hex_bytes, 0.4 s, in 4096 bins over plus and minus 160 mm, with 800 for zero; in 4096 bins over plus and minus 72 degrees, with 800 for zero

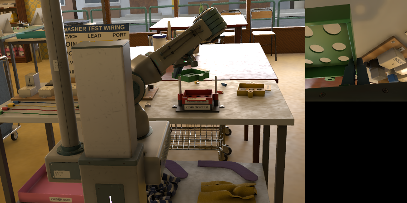R 86 445 1755, -31 84 43, -82 -1 -57, 3. Camera 560, -2 31 95, 100 6 0

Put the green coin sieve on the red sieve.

78470C70C996808A9EFFB
